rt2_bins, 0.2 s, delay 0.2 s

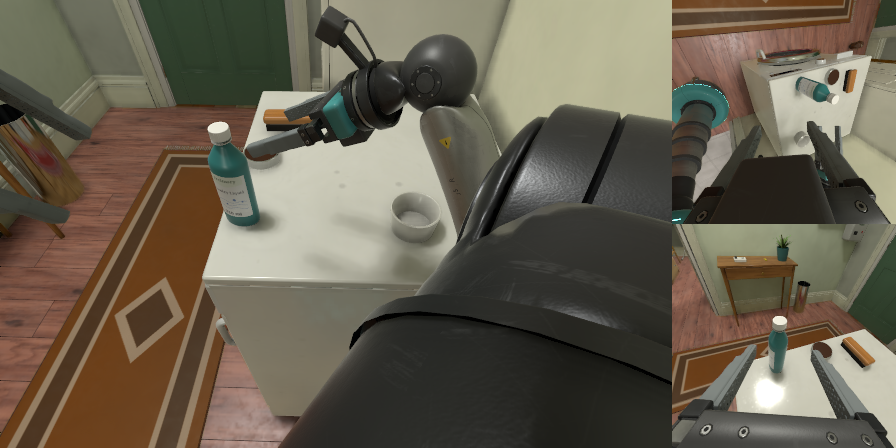R 370 -344 207, 84 16 -51, 19 -98 1, 80. L 383 -109 289, 2 -48 -88, 51 -75 42, 67. Camera 57 -62 483, 40 -53 -75, -80 -60 0

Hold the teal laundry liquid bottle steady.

0 124 129 116 128 130 129 0 130 112 125 146 115 108 45
